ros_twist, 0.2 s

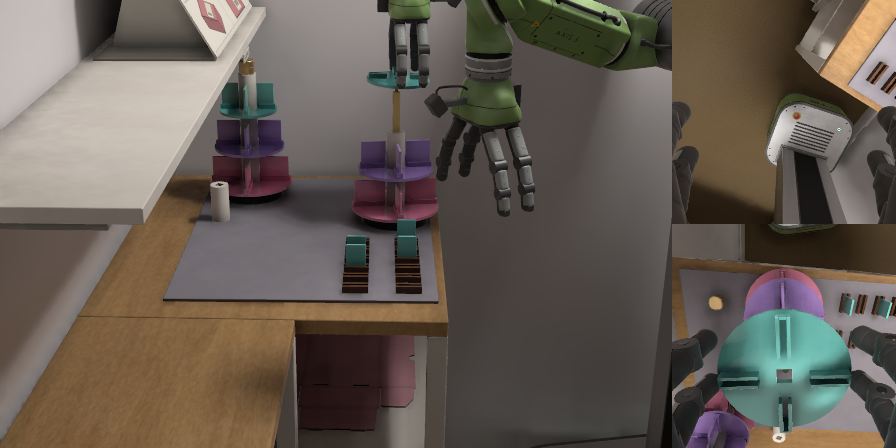R 432 -161 275, -1 1 -100, 10 100 0, 94, tips 18 -55 147, 18 55 146, -18 57 147, -18 -57 146. L 431 301 232, 0 0 -100, 30 -95 0, 126, tips 18 74 147, 18 -74 147, -18 -74 147, -18 74 147. Base. Camera 823 1598 721, -14 -92 -37, -99 15 -1

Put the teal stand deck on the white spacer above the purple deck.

right_twist: {linear: {x: 0.007, y: -0.001, z: -0.018}, angular: {x: 0.02, y: 0.12, z: 0.00}}
right_gripper: {position: 0.094}
right_thumb: {thumb_x: 0.000, thumb_y: 0.000, thumb_z: 0.000}
right_index: {index_x: 0.000, index_y: 0.000, index_z: 0.000}
right_middle: {middle_x: 0.000, middle_y: -0.005, middle_z: 0.000}
right_ring: {ring_x: 0.000, ring_y: 0.005, ring_z: 0.000}
left_twist: {linear: {x: 0.000, y: 0.000, z: 0.000}, angular: {x: 0.00, y: 0.00, z: 0.00}}
left_gripper: {position: 0.126}
left_thumb: {thumb_x: 0.000, thumb_y: 0.000, thumb_z: 0.000}
left_index: {index_x: 0.000, index_y: 0.000, index_z: 0.000}
left_middle: {middle_x: 0.000, middle_y: 0.000, middle_z: 0.000}
left_ring: {ring_x: 0.000, ring_y: 0.000, ring_z: 0.000}
cmd_vel: {linear: {x: 0.000, y: 0.000}, angular: {z: 0.00}}
